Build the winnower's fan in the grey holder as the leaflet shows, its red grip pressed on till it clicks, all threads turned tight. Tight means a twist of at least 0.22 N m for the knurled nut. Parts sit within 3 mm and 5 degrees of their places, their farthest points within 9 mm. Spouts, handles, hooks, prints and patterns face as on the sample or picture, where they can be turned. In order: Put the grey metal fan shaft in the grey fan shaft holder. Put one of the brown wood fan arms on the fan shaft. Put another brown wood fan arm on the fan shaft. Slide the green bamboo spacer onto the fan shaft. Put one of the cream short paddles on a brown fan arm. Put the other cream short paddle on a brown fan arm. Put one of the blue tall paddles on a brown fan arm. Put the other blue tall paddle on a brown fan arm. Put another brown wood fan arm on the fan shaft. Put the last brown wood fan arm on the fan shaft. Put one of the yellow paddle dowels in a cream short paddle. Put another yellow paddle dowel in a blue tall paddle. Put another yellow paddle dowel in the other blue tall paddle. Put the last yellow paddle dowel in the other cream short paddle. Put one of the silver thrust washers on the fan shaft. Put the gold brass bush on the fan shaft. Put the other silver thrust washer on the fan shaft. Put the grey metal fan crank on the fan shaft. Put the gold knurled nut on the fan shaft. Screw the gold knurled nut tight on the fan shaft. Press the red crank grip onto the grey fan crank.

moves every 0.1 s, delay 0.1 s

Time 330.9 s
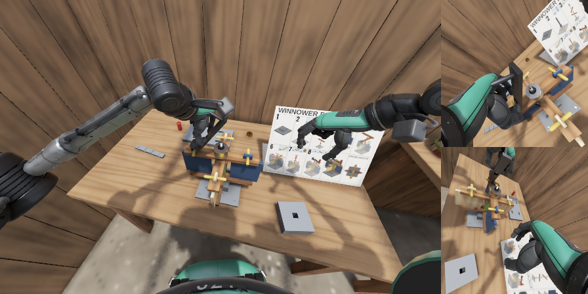C547 R567573319500600500431500573050t515514624i524579625m506579625r490540566l478539559e622564239 L493574331499600499466499406014t518473608i517435609m507455563r490457556l478458551e408558281 E497541

L526507504501491500500
L513509502500495500500
L504509500
L500507500
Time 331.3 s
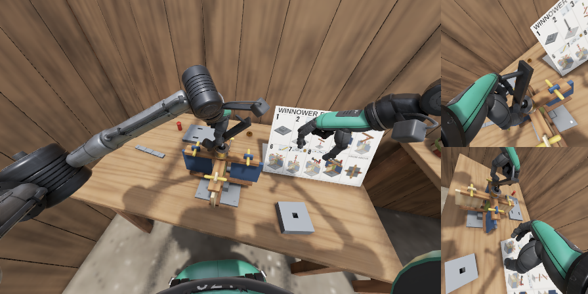C547 R567573319500600500431500573050t515514624i524579625m506579625r490540566l478539559e622564239 L502577333499600500478500403006t518468605i518439607m507455563r490457556l478458551e420559288 E497541

L499506499t501490497i502511496
hold
Lt499506505i499499505m500501512r500503510l501503509
Lt500504504i500501503
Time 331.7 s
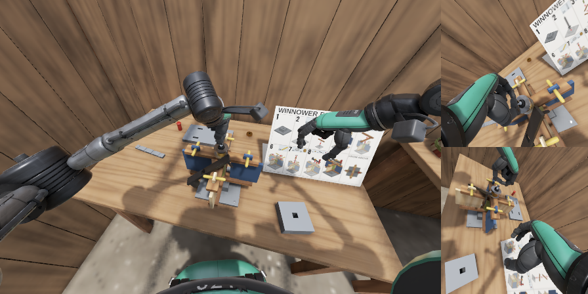C547 R567573319500600500431500573050t515514624i524579625m506579625r490540566l478539559e622564239 L502579333499600500477499403000t518459603i519448605m507455563r490457556l478458551e420560287 E497541

Lt500501503r500501508
hold
Lt500495500
Lt500495500
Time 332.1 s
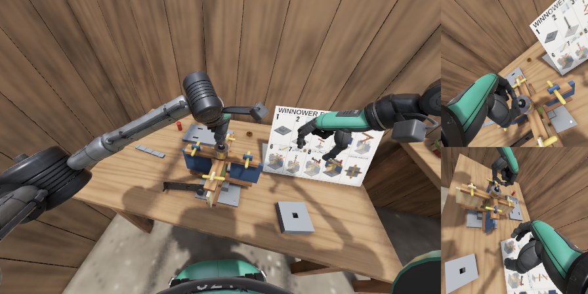C547 R567573319500600500431500573050t515514624i524579625m506579625r490540566l478539559e622564239 L502579333499600500477499403000t518462606i519448608m507456575r490460566l479461559e420560287 E497541

Lt500494496i501506496m500500499r500500499l500500499
Lt500497497i500505497m500500497r500500497l501500497
Lt500499499i500503499
Lm500500497r500500497l500500497
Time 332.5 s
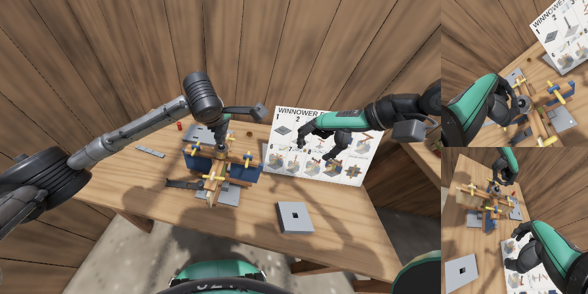C547 R567573319500600500431500573050t515514624i524579625m506579625r490540566l478539559e622564239 L502579333499600499477499403000t517460606i519449607m507456573r490460564l479461558e420560287 E497541

Lm500500497r500500497l500499498
Lm500500497r500499498
Lt501498499l500499499
hold
hold
